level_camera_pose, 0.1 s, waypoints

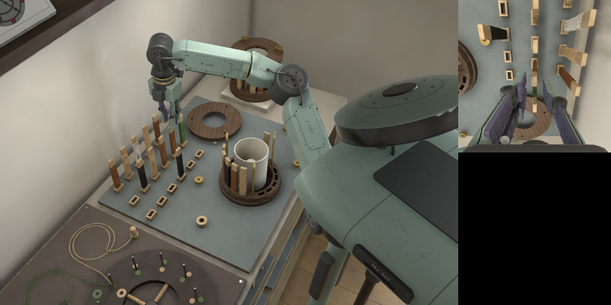R -186 867 986, 0 100 0, -89 0 46, 24. Base. Camera 1916, 0 72 70, 100 0 0
R453717497500600500411500546024 B500500500

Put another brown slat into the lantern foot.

R453722497500600500411500546024
